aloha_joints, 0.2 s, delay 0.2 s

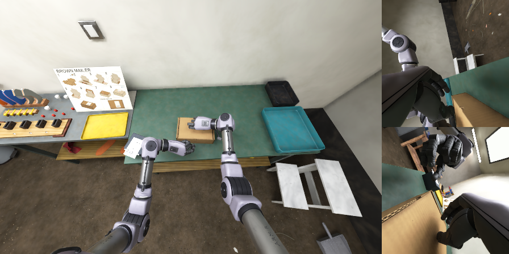R joints 36 -12 58 58 -78 -115, 611 47 96, 41 51 -75, -33 86 40, 26, tips 15 27 124, 22 68 125, 5 68 125, -11 40 66, -27 38 60. L joints 3 -3 108 63 -87 -131, 476 54 114, 68 -51 -53, 56 83 -9, 29, tips 15 -25 124, 22 -69 125, 5 -69 125, -11 -40 66, -27 -37 59. Torso joints 508. Base. Head 8 62. Camera 224 9 803, 47 7 -88, 14 -99 0
[0.055, -0.047, 1.889, 1.092, -1.527, -2.290, 0.30, 0.015, -0.025, 0.124, 0.022, -0.069, 0.125, 0.005, -0.069, 0.125, -0.011, -0.040, 0.066, -0.027, -0.037, 0.059, 0.622, -0.201, 1.011, 1.010, -1.366, -2.006, 0.27, 0.015, 0.027, 0.124, 0.022, 0.068, 0.125, 0.005, 0.068, 0.125, -0.011, 0.040, 0.066, -0.027, 0.038, 0.060, 0.508, 0.000, 0.000, 0.000, 0.140, 1.082]

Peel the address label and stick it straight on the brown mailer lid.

[0.007, 0.362, 1.782, 1.765, -1.306, -2.101, 0.36, 0.015, -0.022, 0.124, 0.022, -0.071, 0.125, 0.005, -0.071, 0.125, -0.012, -0.040, 0.066, -0.027, -0.038, 0.059, 0.653, -0.049, 1.057, 1.124, -1.432, -1.899, 0.12, 0.015, 0.034, 0.125, 0.021, 0.058, 0.126, 0.005, 0.059, 0.125, -0.012, 0.040, 0.065, -0.027, 0.038, 0.060, 0.508, 0.000, 0.000, 0.000, 0.141, 1.082]
